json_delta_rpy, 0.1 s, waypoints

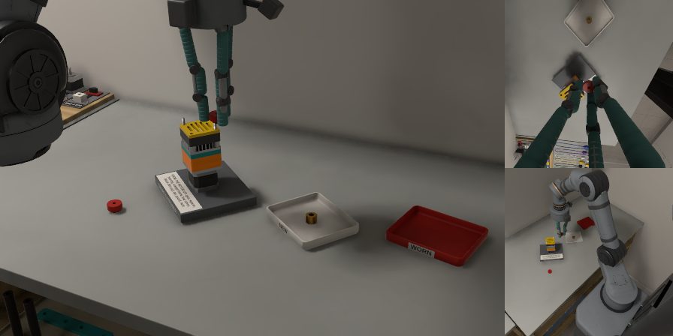R 543 -119 175, 0 -1 -100, -60 -80 0, 24. Base. Camera -217 -584 535, 78 42 -46, 46 -89 -3

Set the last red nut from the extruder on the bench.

{"arm": {"position": {"x": -23.5, "y": -16.4, "z": -12.5}, "rotation": {"roll": 0.3, "pitch": 0.4, "yaw": -3.6}, "grip": 0.12}, "base": {"forward": 0.0, "left": -0.3, "turn_left": 0.0}}
